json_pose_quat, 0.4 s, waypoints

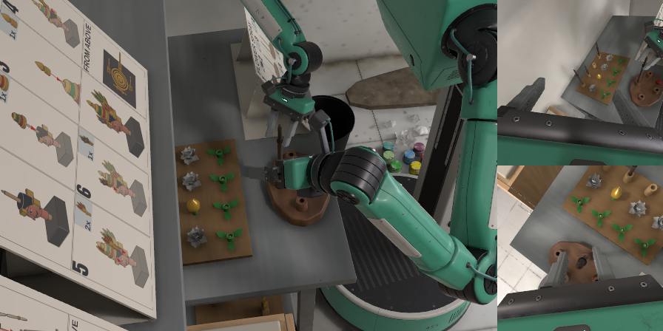R 436 18 242, 38 28 -88, 59 -81 0, 40. L 532 309 522, 48 -69 -55, -86 -25 -43, 110. Camera 728 1007 1467, -13 -60 -79, -96 27 -5
{"right": {"position": [0.436, 0.018, 0.242], "rotation": [0.077, -0.922, -0.299, -0.233], "gripper": 0.040}, "left": {"position": [0.532, 0.309, 0.522], "rotation": [0.099, 0.640, -0.604, 0.464], "gripper": 0.110}}

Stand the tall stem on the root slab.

{"right": {"position": [0.434, 0.017, 0.253]}, "left": {"rotation": [0.098, 0.640, -0.604, 0.464]}}
